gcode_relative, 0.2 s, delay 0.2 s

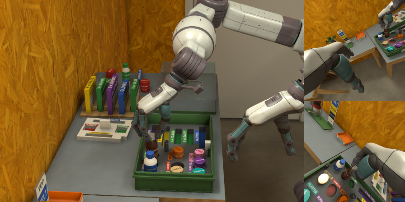R 801 177 146, 5 -2 -100, 98 21 4, 13, tips 22 41 153, 30 73 154, 6 77 155. L 544 500 273, 0 0 -100, -100 0 0, 119, tips 21 14 152, 30 -130 154, 6 -130 154. Base. Camera 848 1505 913, -3 -90 -44, -100 5 -2

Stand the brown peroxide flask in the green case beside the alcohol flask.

T1 G91 G1 X0.2 Y1.2 Z-4.7 A0.5 B-0.5 C-0.5 S0.1
